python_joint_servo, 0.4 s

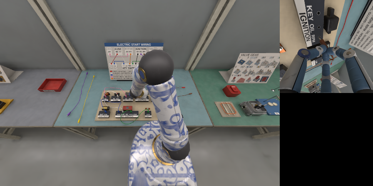R joints -35 28 -3 132 -87 29 144, 469 106 100, 50 -29 -82, 71 -41 58, 1, tips 0 -8 147, 3 7 143, -9 3 145. Torso joints 576. Base. Head 0 55. Camera 12 151 770, 57 0 -82, 0 -100 0
arm.servo_j([-0.610, 0.488, -0.056, 2.307, -1.516, 0.509, 2.512])
arm.gripper.move(0.001)
arm.move_thumb(0.000, -0.008, 0.147)
arm.move_index(0.003, 0.007, 0.143)
arm.move_middle(-0.009, 0.003, 0.145)
torso.move(0.576)
base.move(0.000, 0.000, 0.000)
head.move(0.000, 0.960)

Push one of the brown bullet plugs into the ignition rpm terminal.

arm.servo_j([-0.629, 0.538, -0.080, 2.332, -1.706, 0.533, 2.714])
arm.move_thumb(0.000, -0.007, 0.147)
arm.move_index(-0.011, 0.001, 0.134)
arm.move_middle(0.006, 0.003, 0.138)
